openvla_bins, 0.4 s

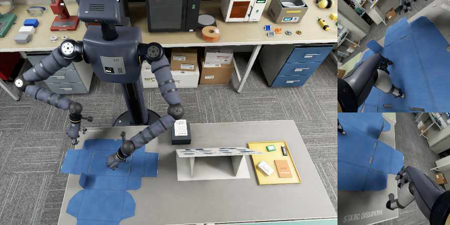R -547 159 1273, 4 48 88, -40 82 -42, 30, tips 16 16 107, 16 78 108, 6 44 74, -10 40 66, -22 39 60. L -313 303 1209, 0 56 83, 96 -23 16, 66, tips 15 10 123, 14 -99 126, 6 -44 72, -10 -40 64, -21 -39 58. Base. Camera 1186, 0 -56 -83

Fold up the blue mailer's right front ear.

128 124 133 128 128 128 81 128 128 128 128 128 128 128 128 128 128 128 128 128 128 128 128 128 128 128 128 128 136 128 128 128 128 128 128 128 128 128 128 128 128 128 128 128 128 128 128
